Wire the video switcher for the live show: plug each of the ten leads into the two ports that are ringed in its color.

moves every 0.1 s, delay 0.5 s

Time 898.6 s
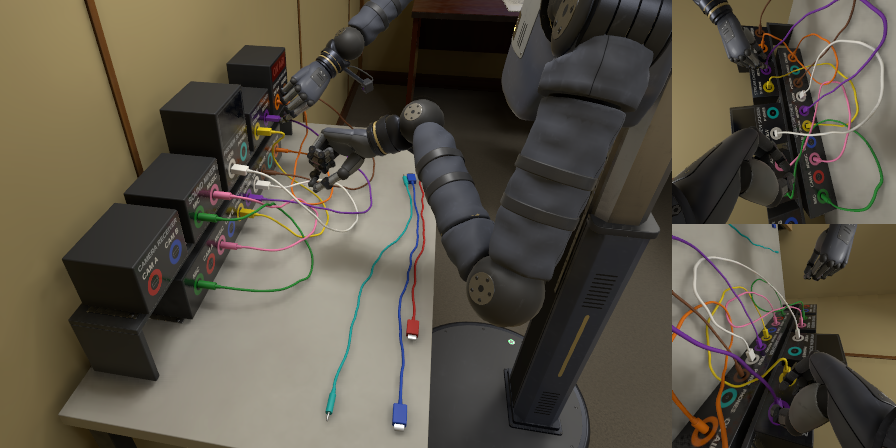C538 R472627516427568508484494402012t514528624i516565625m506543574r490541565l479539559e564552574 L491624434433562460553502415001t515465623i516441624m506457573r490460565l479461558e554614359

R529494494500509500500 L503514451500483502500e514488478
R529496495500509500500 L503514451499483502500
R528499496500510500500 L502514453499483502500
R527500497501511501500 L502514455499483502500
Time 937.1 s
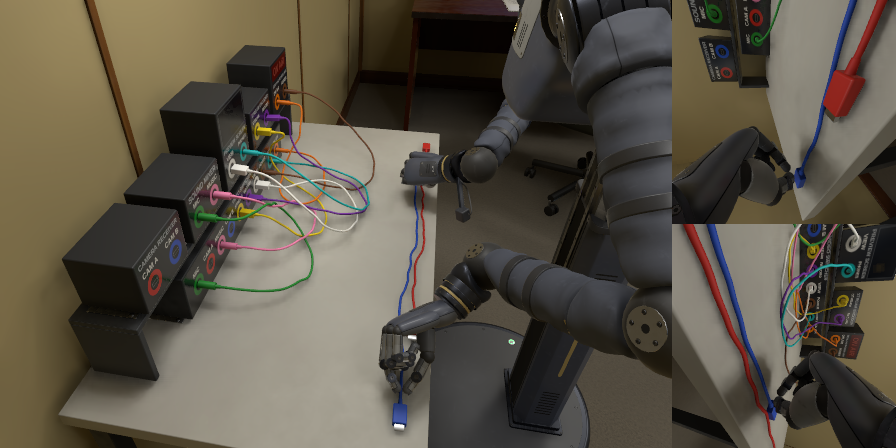C538 R549664499504566575401495510000t515537623i516557625m507543573r490540565l478539559e617617525 L525662356485565426599504484000t516459622i517447623m506456572r490460564l479461558e579589323

Rt503498501
Ri499501500 L499501499500500500500t502501500i500500499
Rt503497501
Rt503502500i500497500 L500501499t502496500i501505500
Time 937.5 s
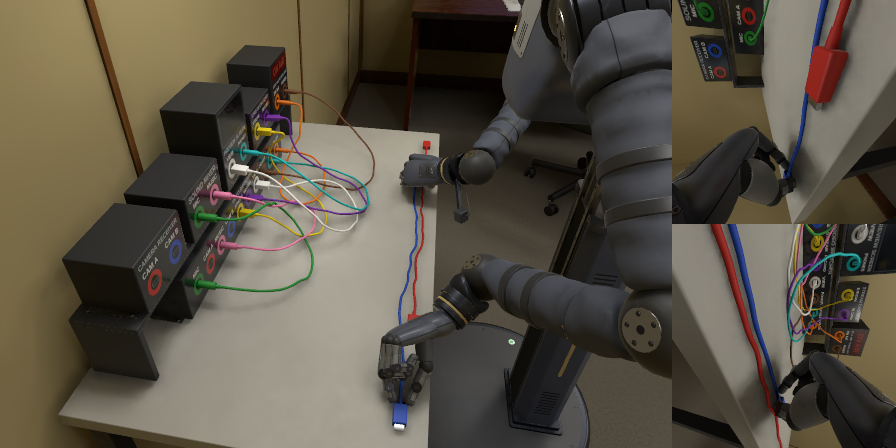C538 R549667503504566575401495510002t513535624i516559625m507544574r490540566l478539559e618615527 L524667356485565426599505484003t514466625i516440626m506456574r490460566l478461560e579591324

R502502502t502504500i500495500 Li500503500
R503502502i501495500 Lt501495500i500505500
Rt502504501i501493500 Lt501495500i501506500
Rt502504500i501492499 Lt501495500
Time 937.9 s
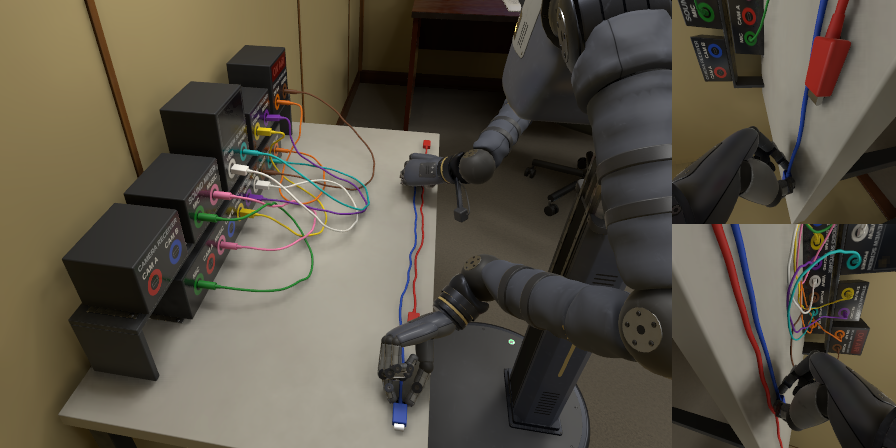C538 R549667504504566575401494510002t513535624i516560625m507544574r490540566l479539559e619615528 L524667356484565426599505483003t514467624i516440626m506456574r490460566l478461560e579591324

Ri501494499 Lt501498500
Rt502506498i502490497 Lt502493498i502509497r500500499
Rt502510497i502486496m500500497r500500497l500500498 Lt502489496i502514495m500500497r500500497l501500497
Rt503512496i503484495 Lt502487496i502515495
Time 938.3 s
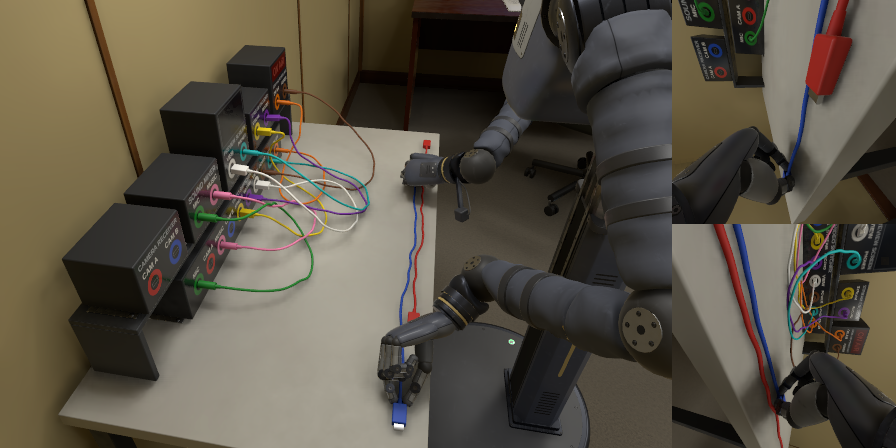C538 R550667504504566575401494510000t513537624i516558626m507544574r490540566l479539559e619615528 L524667356484565426598505483000t514464624i516442626m506456574r490460566l478461560e579591324

R501501500t502512496m500500497r500500497l501500497 L501500500m500500497r500500497
R501499500m500500497r500500497 L501498501m500500497r500500497l501500498
R501496499m500500497l501501498 L501495501m500500497l501500498
R501492498m500500497r500500497l500500498 L500491502t502491497i502511496m500500497r500500497l500500498
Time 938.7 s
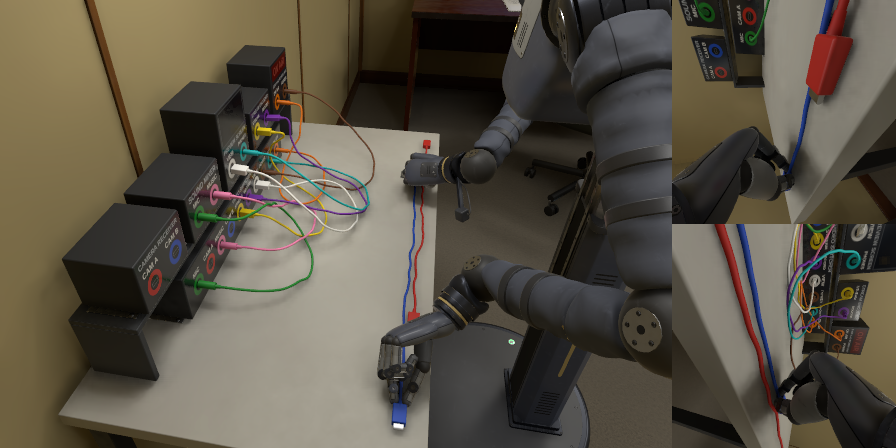C538 R550667504504566575401494510000t514539625i516556627m507544574r490540566l479539559e619615528 L524667356484565426598505483000t514462625i516444627m506456574r490460566l478461560e579591324

R500488497t502510497i501489496m500500497l500500498 L500489503t501493498i501508497m500500497l500500498
R500487497t501507498i500492497m500500497r500501498l500500498 L501488503r500499499l500499499
R499490497m500500499l500501499 L501490502r499498500
R499493498m500500501l500501500 L500493502m500500501
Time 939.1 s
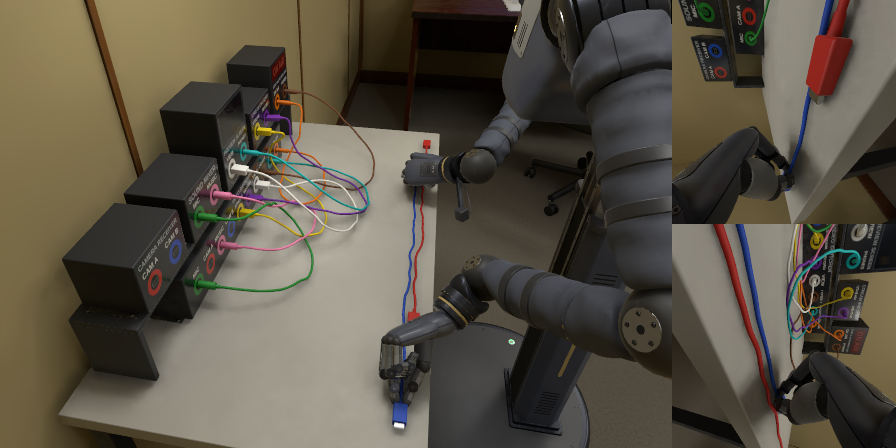C538 R550667504504566575401494510000t514539625i517554626m507544570r490540562l479539556e619615528 L524667356484565426599505483000t514462625i516445626m506456570r490460562l479461556e579591324

R500496499t501510498i501493498r500501501 L500496501
hold
hold
hold
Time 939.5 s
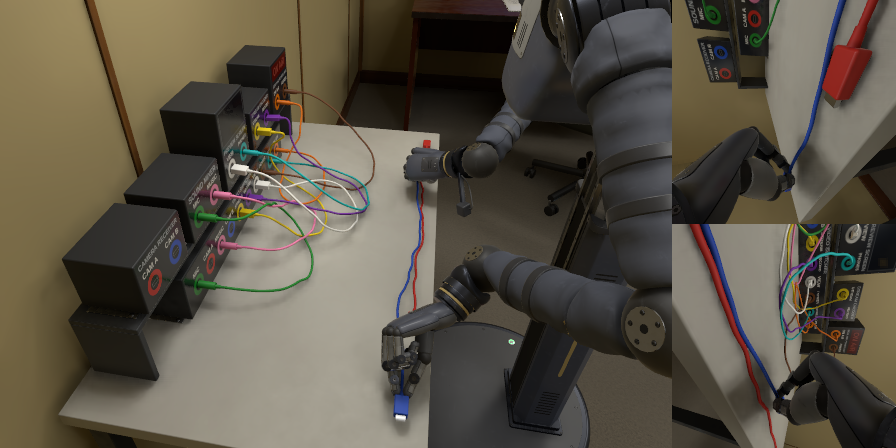C538 R550663503504566575401495510000t514537625i517552626m507544566r490540559l479540554e620615528 L525662357484565426599505483000t514462625i516445626m506456566r490460559l479460554e579589323

R498503501
R495507501
R494509501
R494510501
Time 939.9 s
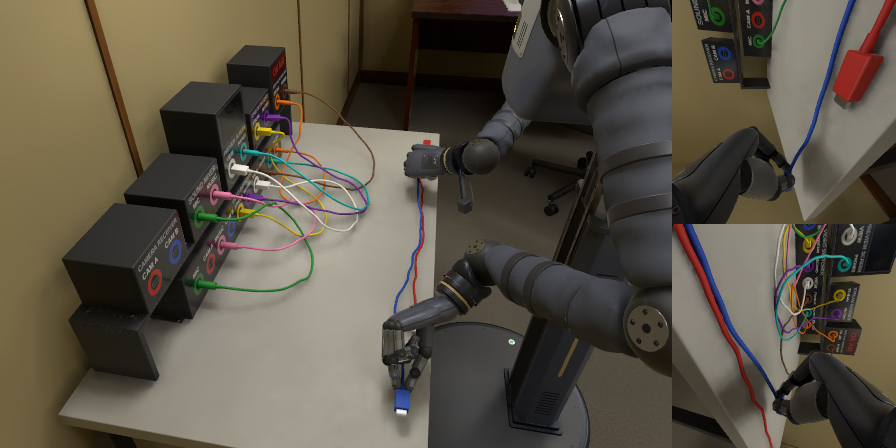C538 R550661503504566575401495510000t514537626i516552626m507544567r490541560l479541554e620615528 L525660357484565426599505483000t514462625i516445626m506456567r490458560l479460554e579589323

R496510501
R498509501
R499506501
R499504500
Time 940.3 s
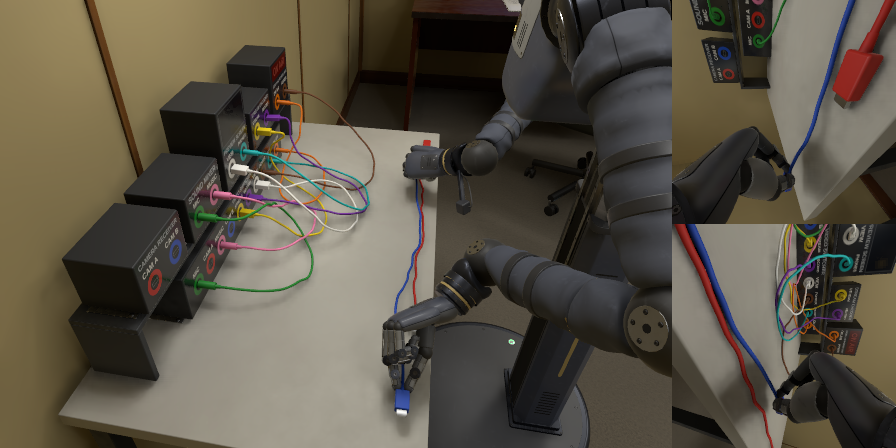C538 R549662503504566575401495510000t514537626i516553626m507544567r490542560l479541554e619615528 L525660357484565426599505484000t514462625i516445626m506456567r490458560l479460554e579589323

R500503500
R500503500
Rt502511497i501491497l500500501
Ri502490497
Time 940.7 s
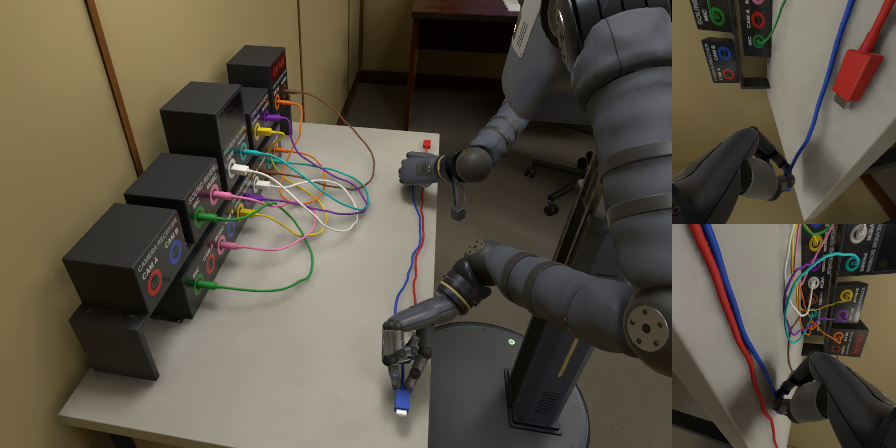C538 R547666503504566575401495510000t514537626i516553626m507544567r490542560l479541554e618616527 L525660357484565426599505484000t514462625i516445626m506456567r490458560l479460554e579589323

Rt503513496i502489496m500500499r499500499l500500499
Rt503514496i502488496m500501498r499501498
R500500500i502487495m500500497r500501497l500501498
Rm500501498l500501498
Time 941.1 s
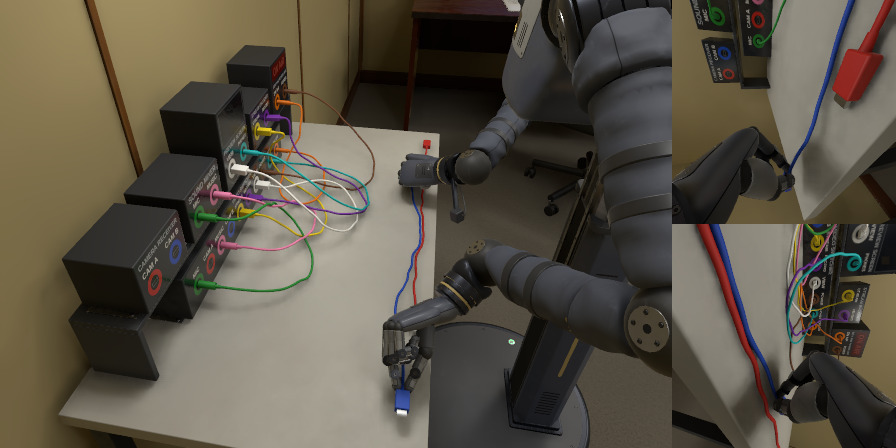C538 R547667503504566575401494510000t513537626i516553626m507544567r490542560l479541554e618616526 L525660357484565426599505484000t514462625i516445626m506456567r490458560l479460554e579589323

Rt502514495m500501498r500501498
hold
R500500500
hold
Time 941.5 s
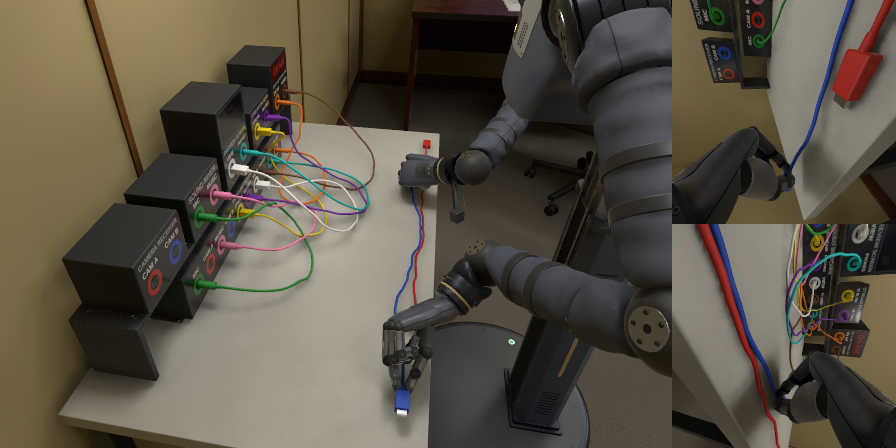C538 R547667503504566575401494510000t513538625i516553626m507544565r490542558l478541553e618616526 L525660357484565426599505484000t514462625i516445626m506456567r490458560l479460554e579589323

hold
hold
hold
R500501500t502512496i502489496m500499501
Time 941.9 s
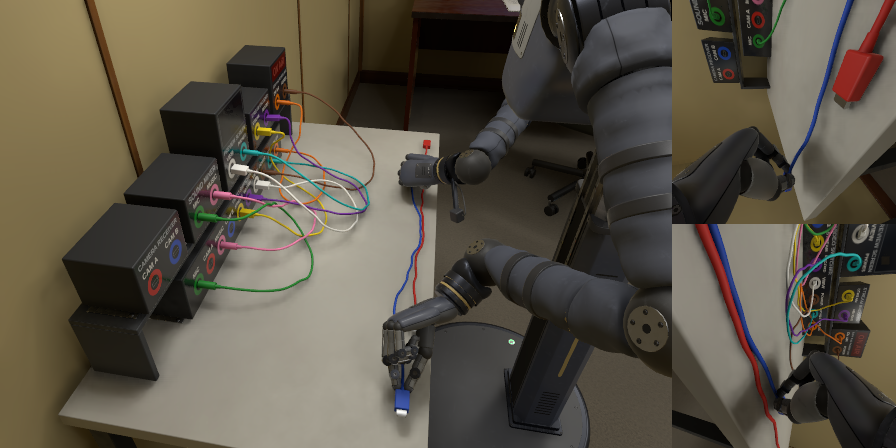C538 R547667503504566575401495510000t513538625i516553626m507545563r490543556l478542551e618616526 L525660357484565426599505484000t514462625i516445626m506456567r490458560l479460554e579589323

R501502501t502505498i501497498m500499505r500500503l500500502
Rt502497499i500505499m500498508r500496506l500499504
Rt501495499i499507499m500500506r500498505l501498505
Rt502495500i499507500m500500502
Rt502495500m500500502r500500502
Ri499504501r500500502l500500502
Rt503496501m500500502r500500502
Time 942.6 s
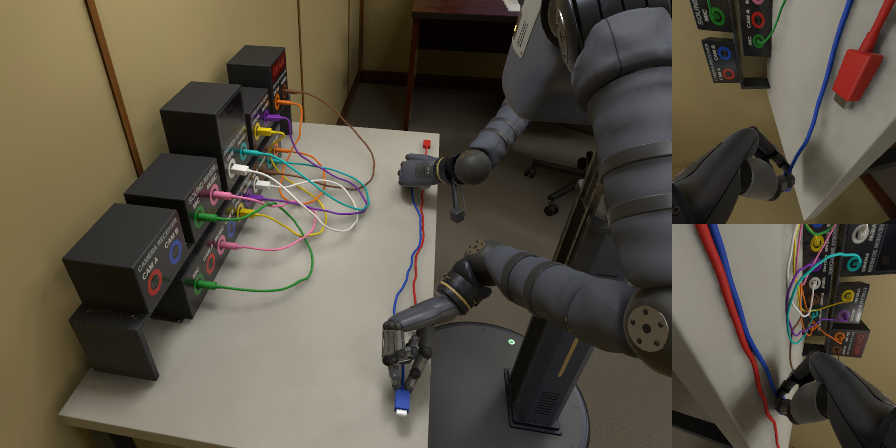C538 R547667503504566575401494510000t513538625i516554626m507544565r490543557l478542552e618616526 L525660357484565426599505484000t514462625i516445626m506456567r490458560l479460554e579589323

Rt502499501i500500499m499500502r500500503l500499502
Rt502504499i501494498m500500501r500500501l501499501
Rt503509498i502489497m500500497r500500497l501500498
Rr500500497
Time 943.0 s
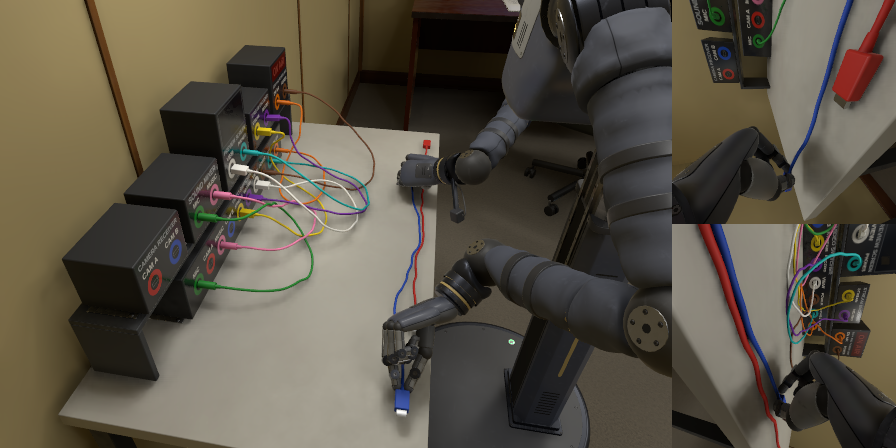C538 R547667503504566575401495510003t514535624i515561625m507544571r490541562l479540557e618616526 L525660357484565426599505484000t514462625i516445626m506456567r490458560l479460554e579589323

Rm500500497r500500497l501500497
Rt501504499m500500497r500500497l501500498
R500501501t502505499m500500497l500500498
R500501502i501495499m500500497r500500497l500500498
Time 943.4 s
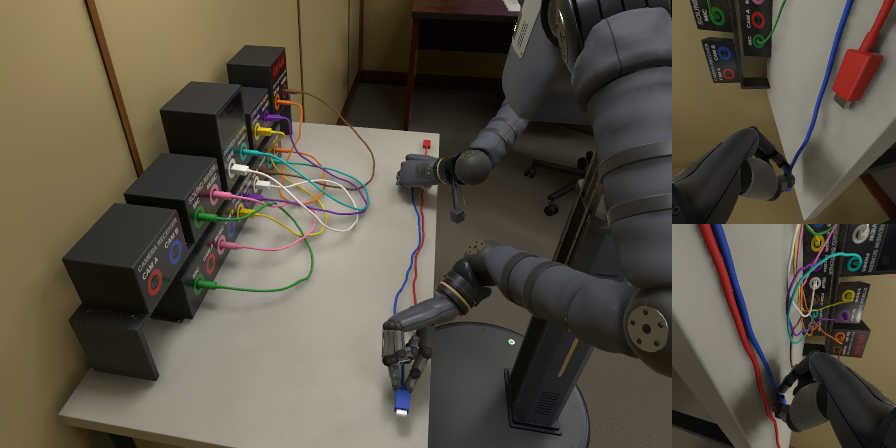C538 R547667503504566575401495510002t514535623i516559624m506544573r490540565l479539559e618616526 L525660357484565426599505484000t514462625i516445626m506456567r490458560l479460554e579589323

R500501503m500500497l500500498
R501502504t502506498i501494498m500500497r500501497l500501498
Rt501507498m500500497l500501498
Rm500501498
